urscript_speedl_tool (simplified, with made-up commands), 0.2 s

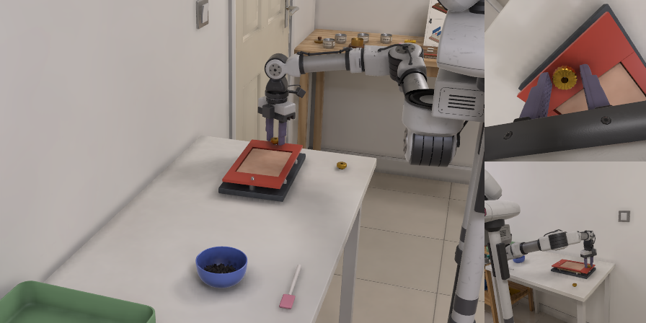R 102 759 1879, 0 100 0, 69 0 -73, 38. Base. Camera 825, 0 41 91, 100 0 0

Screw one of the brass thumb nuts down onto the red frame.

speedl(in_tool([0.000, 0.000, 0.002, -0.02, 0.00, -2.17]), a=5)
rq_move(167)
set_base([0.000, 0.000, 0.00])
